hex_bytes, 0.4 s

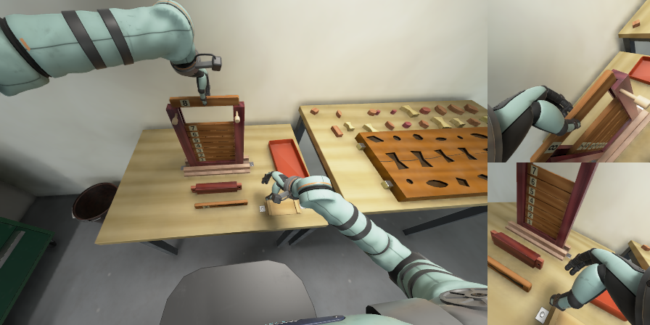R 87 507 264, -39 92 -3, -8 0 100, 49, tips 13 8 104, 18 70 106, 3 70 106. L -112 280 444, 2 99 -10, -1 -10 -99, 7, tips 13 -30 105, 18 -51 104, 3 -49 103. Base. Camera 1344, 1 80 60, 100 -2 0

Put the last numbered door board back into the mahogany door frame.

80080080080080080063B8008008008008008008008008007F77F9847800800800FFF800800800800800800800800800800800800
